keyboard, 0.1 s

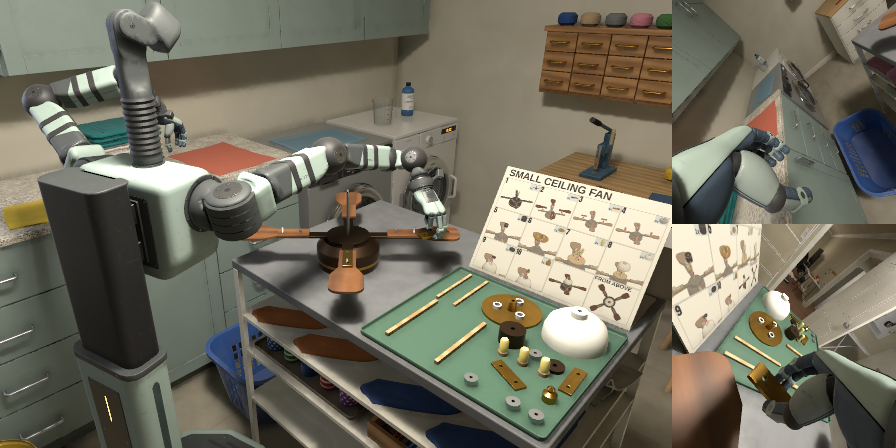R 253 582 1203, 1 100 0, 37 -1 -93, 21, tips 13 22 104, 20 56 105, 5 56 105, -8 36 47. L -502 430 1526, 0 100 0, -36 0 -93, 48, tips 13 -9 104, 17 -70 106, 4 -70 105, -10 -71 103. Base. Camera 712, -1 42 91, 100 1 0

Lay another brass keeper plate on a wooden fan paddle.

R> a14 r12 w16 e4 x15
